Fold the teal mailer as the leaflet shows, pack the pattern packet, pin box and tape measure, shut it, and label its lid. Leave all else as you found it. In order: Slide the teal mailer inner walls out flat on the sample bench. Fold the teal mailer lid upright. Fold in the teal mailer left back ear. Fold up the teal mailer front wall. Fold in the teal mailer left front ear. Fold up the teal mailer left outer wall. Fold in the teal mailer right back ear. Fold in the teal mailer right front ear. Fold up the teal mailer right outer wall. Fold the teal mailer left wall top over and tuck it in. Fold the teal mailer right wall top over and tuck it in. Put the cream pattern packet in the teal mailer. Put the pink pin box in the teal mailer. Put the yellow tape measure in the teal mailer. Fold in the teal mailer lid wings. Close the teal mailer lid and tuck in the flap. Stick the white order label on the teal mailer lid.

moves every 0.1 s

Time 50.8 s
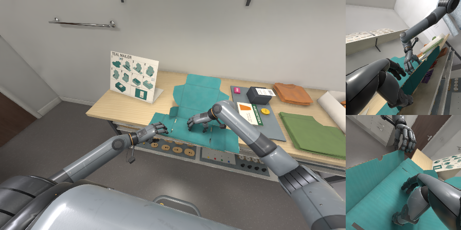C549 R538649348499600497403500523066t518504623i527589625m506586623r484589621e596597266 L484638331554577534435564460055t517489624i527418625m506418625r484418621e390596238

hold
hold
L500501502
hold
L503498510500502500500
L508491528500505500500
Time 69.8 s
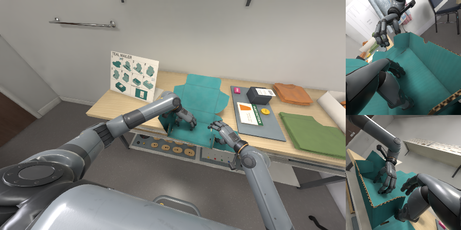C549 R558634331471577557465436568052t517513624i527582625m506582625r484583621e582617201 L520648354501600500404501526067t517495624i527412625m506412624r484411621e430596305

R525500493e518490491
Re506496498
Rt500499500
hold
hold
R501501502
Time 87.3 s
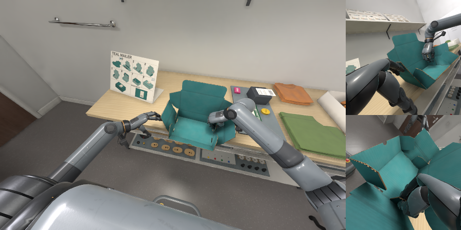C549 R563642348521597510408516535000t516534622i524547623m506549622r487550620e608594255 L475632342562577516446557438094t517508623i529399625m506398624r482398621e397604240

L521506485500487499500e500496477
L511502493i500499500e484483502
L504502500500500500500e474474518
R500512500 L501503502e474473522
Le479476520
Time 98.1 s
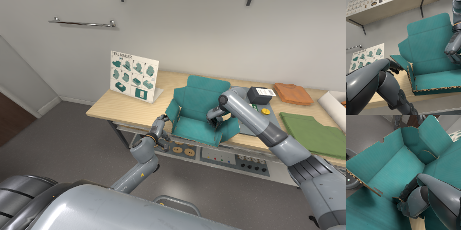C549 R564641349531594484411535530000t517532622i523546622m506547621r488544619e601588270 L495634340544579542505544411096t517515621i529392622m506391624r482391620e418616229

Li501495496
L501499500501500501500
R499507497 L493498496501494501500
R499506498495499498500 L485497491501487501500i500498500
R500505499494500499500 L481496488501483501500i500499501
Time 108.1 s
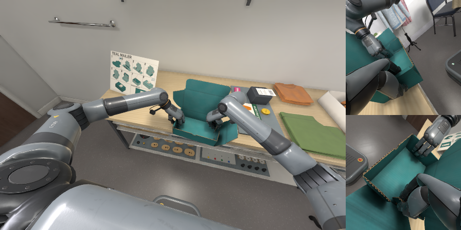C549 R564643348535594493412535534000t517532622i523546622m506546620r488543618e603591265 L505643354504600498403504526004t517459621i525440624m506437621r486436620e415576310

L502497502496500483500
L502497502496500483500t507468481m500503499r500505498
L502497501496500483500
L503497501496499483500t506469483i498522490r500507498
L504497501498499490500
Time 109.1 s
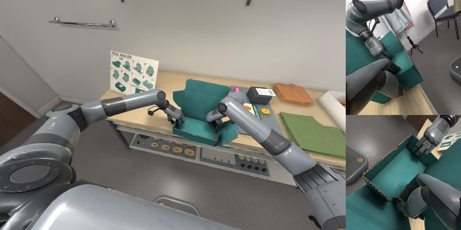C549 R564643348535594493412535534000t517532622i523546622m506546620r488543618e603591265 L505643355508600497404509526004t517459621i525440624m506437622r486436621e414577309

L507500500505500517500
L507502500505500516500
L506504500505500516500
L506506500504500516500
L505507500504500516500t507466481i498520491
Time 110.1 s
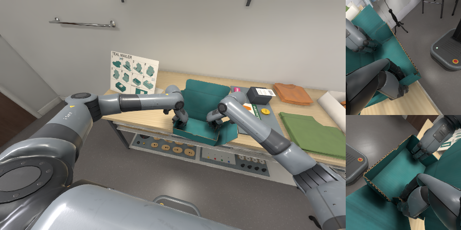C549 R564643348535594494412535534000t517532622i523546622m506546620r488543618e603591266 L506643355464593510411462524006t517462622i525441623m506438621r486438619e427571318

L502508501500499504500
hold
hold
Lt502480492i499510497m500501500r500501500
Lt500500501i500501500m500501500r500501500
L502507504499500500500t500501500i500499500m500499500r500499500
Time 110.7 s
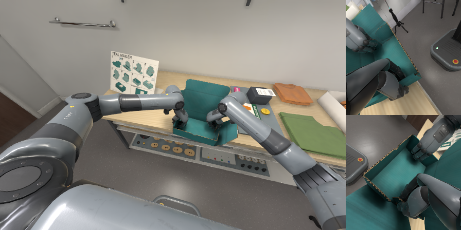C549 R564643348535594494412535534000t517532622i523546622m506546620r488543618e603591266 L506643355464593510410462524008t517464623i525442623m506438621r486438620e427571318

L502505509497502494500m500498500
L502501513496502488500i500499500
L502498514496502485500m500501500
L502497514495502484500m500502500r500501500e495503497
R498507498 L502497514495502484500t500498499m500504500
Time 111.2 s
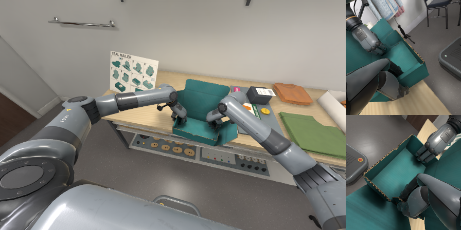C549 R563643348535594493412535533000t517532622i523546622m506546620r488543618e603591265 L508643361488599503405488530010t517465623i525440623m506438621r486438620e424573316

L501498512496502488500t500497499m500504500
L500500506498501494500m500504500
Lm500503499
R499507498 Lm500503499
Lt499503501i500500502m500495503r500502501
R499507498 L501501501m500494503
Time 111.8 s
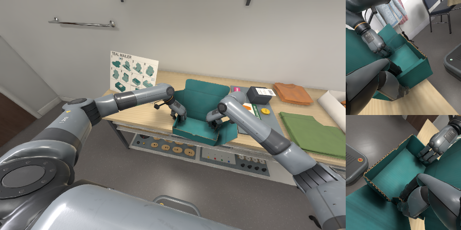C549 R563643348534594493412535533000t517532622i523546622m506546620r488543618e603591265 L508643363497600501405497531009t517465623i525439624m506440622r486439620e423575315

Li500502501r500503501
Li499506500r500504500
Lt500501500i499506499r500502500
Lt500499500i500502499r500501500
L499501501t502484495i499508496m500504499r500502499
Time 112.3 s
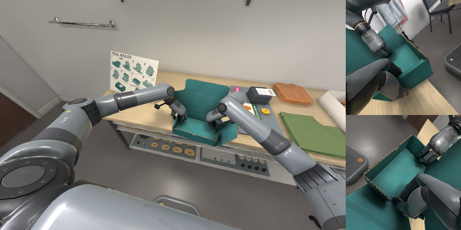C549 R563643348534594493412535533000t517532622i523546622m506546620r488543618e603591265 L509643363497600501405496531012t517467624i524443625m506435624r486442621e424575315

Lt504469487i499517493m500509497r500504499
Lt506461478i498523488m500512495r500506498
Lt506464480
Lt506463479i498525487r501507497
Lt506464480m500506498
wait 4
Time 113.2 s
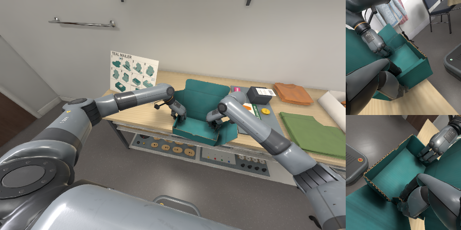C549 R563643348535594493412535533000t517532622i523546622m506546620r488543618e603591265 L509643362497600501405497531004t516462622i524443624m506442622r486442621e424575315

R500501501500500500500
hold
hold
hold
R500500500500500500500
hold
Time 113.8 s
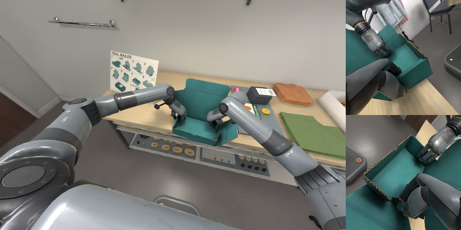C549 R564642348533594495412532535000t516532622i523546622m506546621r488543619e604591264 L509643362497600501405497531003t516462622i524443624m506442622r486442621e424575314

hold
hold
hold
R500500500500500500500
hold
hold
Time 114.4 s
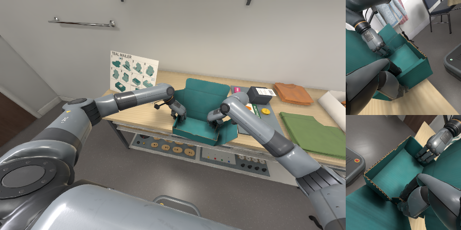C549 R564642348531595496412531535000t516532622i523546622m506546621r488544619e604591263 L508643362497600501405497531004t516462622i524443624m506442622r486442621e424575314

hold
Rt501532486i499483490m500493496
Rt500515495i499492496m500497498r500499500
Rt500499500i500501500m500501500r500501500
Rr500501500
Rt500499500i500502500m500502500r500502500 Lt508464480m500506497
Rt500499499i500502500m500503500r500503500
Rt500497499i500504500m500504500r500504500
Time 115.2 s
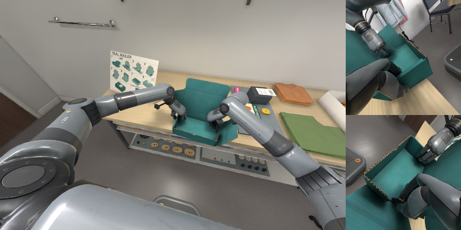C549 R564642348532595495412532535002t516529622i524549622m506548621r488545619e604591263 L509643362497600501405497531004t516462622i524443624m506442622r486442621e424575314

Rt500491500i502517501m500515502r499514501
Rt500486501i502522502m500522503r498525502
Rt501484502i502524502m500525503r498526502
Rt501490501i501516501m500517502
Rt500496501r499510500
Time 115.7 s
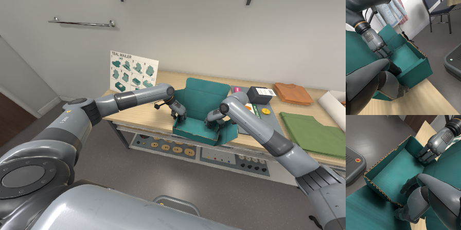C549 R564642348532594495412532535047t517512623i526576625m506576624r485574621e604591263 L509643362497600501405497531003t517462622i524443624m506442622r486442621e424575314

Rt500501500
Rt500503500m500501500
Rt500502500r500501500
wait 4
R499499499
R499499498
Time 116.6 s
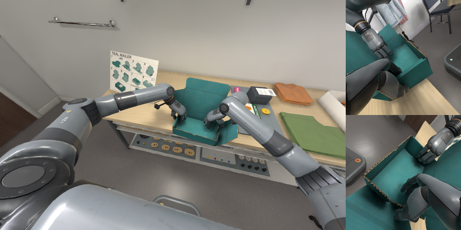C549 R563642348532595495412532535048t517514624i526579625m506579624r485579621e604591263 L509643362497600501405497531003t517462622i524443624m506442622r486442621e424575314

hold
hold
hold
R499486496506496504500
R497471491511493509500
R495465489513491510500
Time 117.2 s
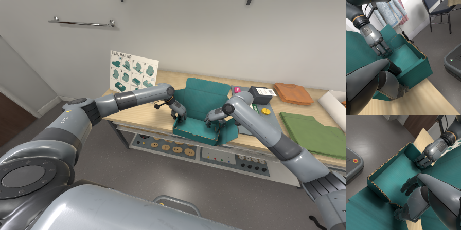C549 R563636346526596504409524533048t517514624i526579625m506579624r485579621e608591258 L509643362497600501405497531003t517462622i524443624m506442622r486442621e424575314

R490468489514491510500
R480476488514491511500
R470484486513491511500
R465488485513491510500
R463490485514491510500
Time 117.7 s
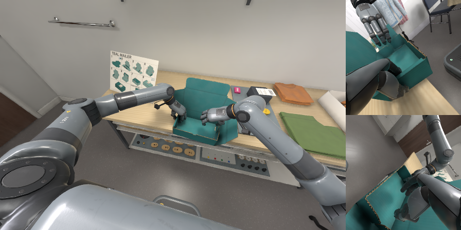C549 R550624340505595532402499520048t517514624i526579625m506579624r485579621e611594246 L509643362497600501405497531003t517462622i524443624m506442622r486442620e424575314

R462492484514491511500
R461492485513491511500
R461493488513491510500
R461495492513491510500
R460498497512492510500
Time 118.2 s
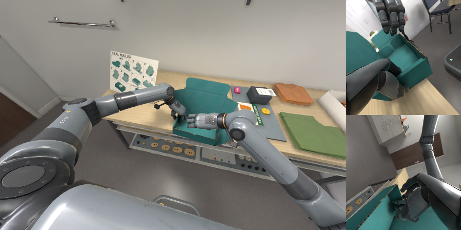C549 R531620335484584552402480502048t517514624i526579625m506579624r485579621e607602238 L509643362497600501405497531003t517462622i524443624m506442622r486442620e424575314

R459501504512492509500
R458505511511493508500
R457506515510493508500e475515516
R457507517510493508500 Lt506464481i498525487
R460507517510494508500
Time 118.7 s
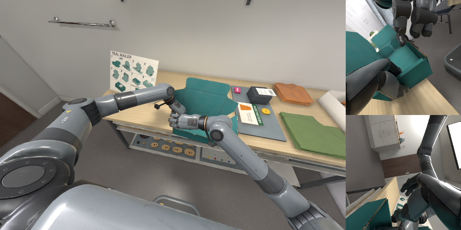C549 R507621340463568564408466483048t517514624i526579625m506579624r485579621e596609245 L509643362497600501405497531003t517462622i524443624m506442622r486442620e424575314

R475505511506496505500 L500500500
R491501504
hold
hold
hold
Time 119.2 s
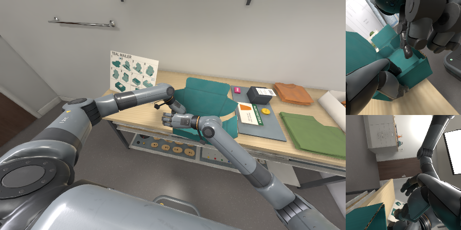C549 R498622343457561567411462476048t517514624i526579625m506579624r485579621e592610248 L508643362497600501405497531003t517462623i524443624m506442622r486442620e424575314

hold
R500505501
R500510501
R500513501
R500512501
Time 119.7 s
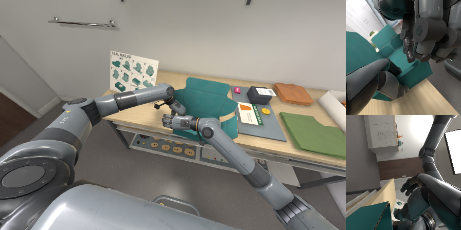C549 R498626344457561567411462477048t517514624i526579625m506579624r485579621e592611248 L509643362497600501405497531003t517462623i524443624m506442622r486442620e424575314

R500507501
hold
hold
R500502500
R500505500
R500507500
